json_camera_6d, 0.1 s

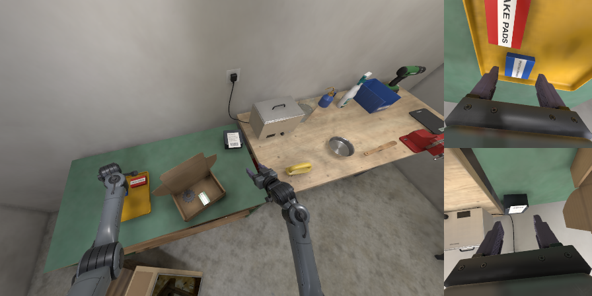R 162 104 742, -31 -33 89, -92 33 -20, 58. L -565 226 818, -32 57 75, 30 82 -49, 72. Base. Camera 875, 0 -52 -86
{"right": {"position": [0.162, 0.104, 0.742], "rotation": [0.231, 0.883, 0.409, -0.922, 0.333, -0.199], "gripper": 0.058}, "left": {"position": [-0.565, 0.226, 0.818], "rotation": [0.897, -0.068, 0.437, 0.301, 0.817, -0.492], "gripper": 0.072}, "base": [0.000, 0.000, 0.000]}

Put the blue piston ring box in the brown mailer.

{"right": {"position": [0.162, 0.104, 0.742], "rotation": [0.231, 0.883, 0.409, -0.922, 0.334, -0.199], "gripper": 0.058}, "left": {"position": [-0.574, 0.243, 0.841], "rotation": [0.899, -0.061, 0.433, 0.293, 0.819, -0.493], "gripper": 0.072}, "base": [0.000, 0.000, 0.000]}
